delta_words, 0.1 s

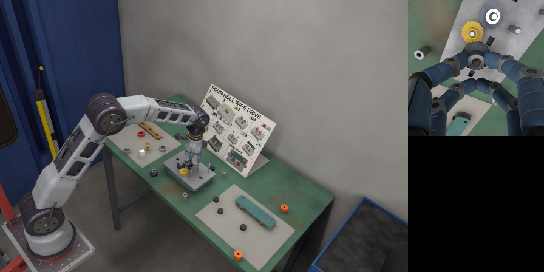R 41 1032 1021, 0 100 0, 27 0 96, 15, tips 19 -14 146, 18 16 147, -18 6 143, -18 -6 143. Base. Camera 1156, 6 65 76, 100 -9 0

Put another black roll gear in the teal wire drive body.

R right 14 down 7 near 12 cw 3 close 14t500515493i500478490m500488494r500512494 B500500500
